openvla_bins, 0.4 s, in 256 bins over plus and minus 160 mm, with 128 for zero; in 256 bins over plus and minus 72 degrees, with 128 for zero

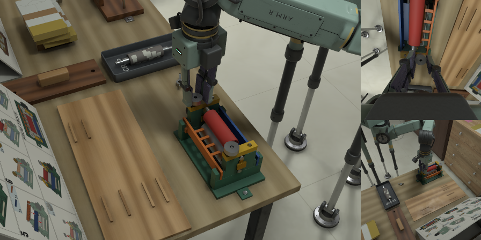R 30 -51 902, -2 69 72, -84 37 -39, 25. Camera 1514, 2 -70 -72

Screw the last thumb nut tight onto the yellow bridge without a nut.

128 128 128 126 187 188 43
